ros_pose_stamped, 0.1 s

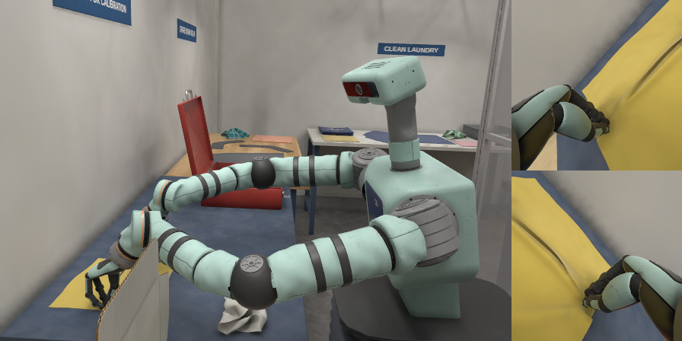R 716 -96 13, 1 0 -100, 100 2 1, 0, tips 12 29 106, 18 39 104, 3 39 105. L 710 120 13, 1 0 -100, -100 -2 -1, 0, tips 12 -33 104, 18 -38 104, 3 -41 105. Base. Camera 356 1011 528, 4 -97 -23, -100 -5 4
right_pose: {position: {x: 0.7157, y: -0.0957, z: 0.0135}, orientation: {x: 0.701, y: 0.713, z: 0.005, w: 0.002}}
right_gripper: {position: 0.0000}
right_thumb: {thumb_x: 0.0119, thumb_y: 0.0288, thumb_z: 0.1055}
right_index: {index_x: 0.0178, index_y: 0.0390, index_z: 0.1044}
right_middle: {middle_x: 0.0034, middle_y: 0.0394, middle_z: 0.1052}
left_pose: {position: {x: 0.7096, y: 0.1197, z: 0.0128}, orientation: {x: -0.712, y: 0.702, z: -0.003, w: 0.001}}
left_gripper: {position: 0.0000}
left_thumb: {thumb_x: 0.0123, thumb_y: -0.0327, thumb_z: 0.1043}
left_index: {index_x: 0.0183, index_y: -0.0380, index_z: 0.1041}
left_middle: {middle_x: 0.0030, middle_y: -0.0412, middle_z: 0.1050}
base: {forward: 0.0000, left: 0.0000, turn_left: 0.000}

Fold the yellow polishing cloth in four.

right_pose: {position: {x: 0.7163, y: -0.0962, z: 0.0133}, orientation: {x: 0.701, y: 0.713, z: 0.003, w: 0.002}}
right_thumb: {thumb_x: 0.0133, thumb_y: 0.0436, thumb_z: 0.1009}
right_index: {index_x: 0.0170, index_y: 0.0335, index_z: 0.1021}
right_middle: {middle_x: 0.0036, middle_y: 0.0359, middle_z: 0.1032}
left_pose: {position: {x: 0.7105, y: 0.1201, z: 0.0145}, orientation: {x: -0.713, y: 0.702, z: -0.002, w: 0.001}}
left_thumb: {thumb_x: 0.0140, thumb_y: -0.0424, thumb_z: 0.1009}
left_index: {index_x: 0.0171, index_y: -0.0335, index_z: 0.1018}
left_middle: {middle_x: 0.0035, middle_y: -0.0382, middle_z: 0.1032}
base: {forward: 0.0000, left: 0.0002, turn_left: 0.000}
